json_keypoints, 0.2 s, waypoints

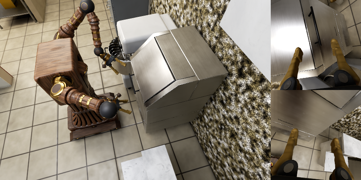R 395 -277 651, 80 -10 -60, 3 -98 20, 100. L 411 -12 795, 62 -51 -60, -69 1 -72, 87. Camera 375 -812 1736, 9 52 -85, 97 -25 -5
{"right": {"points": [299.3, -265.3, 723.3, 392.9, -218.5, 639.4, 396.5, -335.8, 663.4]}, "left": {"points": [336.7, 49.5, 866.4, 373.7, -12.0, 756.3, 447.8, -12.5, 833.5]}}

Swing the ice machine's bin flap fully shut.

{"right": {"points": [299.3, -265.4, 723.3, 392.9, -218.5, 639.4, 396.4, -336.0, 663.4]}, "left": {"points": [329.4, 55.1, 875.2, 361.5, -6.1, 760.2, 444.9, -6.9, 846.6]}}
